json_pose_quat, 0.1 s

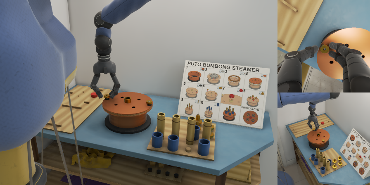R 606 -168 142, 0 0 -100, 32 -95 0, 33, tips 0 -28 176, 15 27 178, -15 27 178. Base. Camera -616 -450 696, 91 9 -40, 10 -100 0
{"arm": {"position": [0.606, -0.168, 0.142], "rotation": [0.002, 0.987, 0.161, -0.001], "gripper": 0.033, "thumb": [0.000, -0.028, 0.176], "index": [0.015, 0.027, 0.178], "middle": [-0.015, 0.027, 0.178]}, "base": [0.000, 0.000, 0.000]}

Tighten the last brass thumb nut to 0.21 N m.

{"arm": {"position": [0.604, -0.169, 0.141], "rotation": [0.002, 0.934, 0.358, -0.001]}}
